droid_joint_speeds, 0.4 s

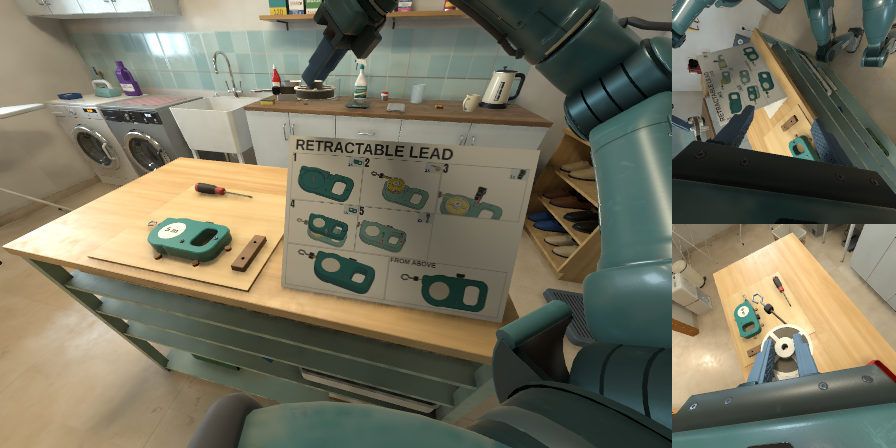R joints 121 46 -85 84 -72 75 5, 556 -177 356, 54 45 -71, 63 -78 -1, 27. L joints 88 66 -49 103 -43 96 -131, 367 219 283, -9 -73 -68, 6 68 -73, 80. Torso joints 305. Base. Camera 109 -33 395, 73 -30 -62, -38 -93 0

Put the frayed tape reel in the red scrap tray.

[0.09, 0.41, -0.05, -0.07, 0.00, 0.19, -0.22, 1.00, 0.00, 0.00, 0.00, 0.00, 0.00, 0.00, 0.00, 0.27, 0.001, 0.000, 0.000, 0.000]
